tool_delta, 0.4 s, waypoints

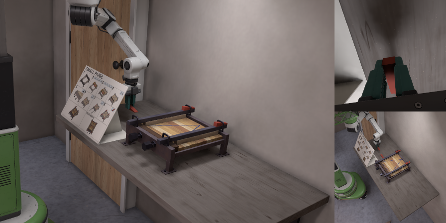R -135 746 2030, 0 100 0, 78 0 62, 19. Base. Camera 842, 3 35 94, 100 -8 0

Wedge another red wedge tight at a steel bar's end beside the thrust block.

R438530448500500449481 B500500500
